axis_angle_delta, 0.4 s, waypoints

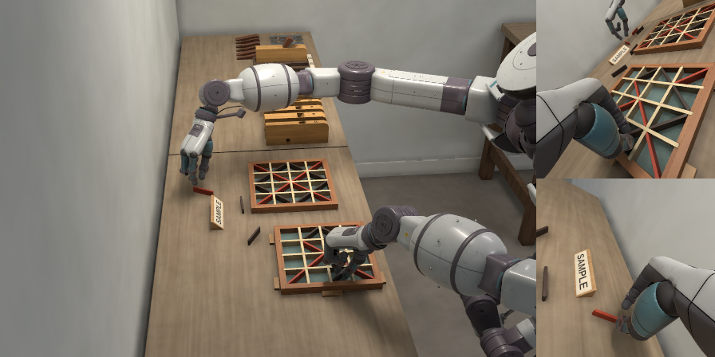R 1016 -233 56, 5 7 -100, 58 81 8, 5, tips 22 40 153, 24 76 155, 9 54 93. L 652 187 35, 5 -6 -100, -82 56 -8, 0, tips 21 -46 153, 24 -69 155, 9 -55 83. Base. Camera 898 1373 1109, -5 -83 -55, -100 7 -2

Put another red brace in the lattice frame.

right position: -0.5 0.4 -0.9; gripper: 0.3; thumb: 0.0 0.1 0.0; index: 0.0 -0.1 0.0; middle: 0.0 -0.1 0.0
left position: 0.0 0.0 -0.3; rotation: -0.14 0.97 -0.22 0.1; thumb: 0.0 -0.3 0.0; index: 0.1 0.4 -0.1; middle: 0.0 0.0 0.0
base: 0.0 0.0 0.0
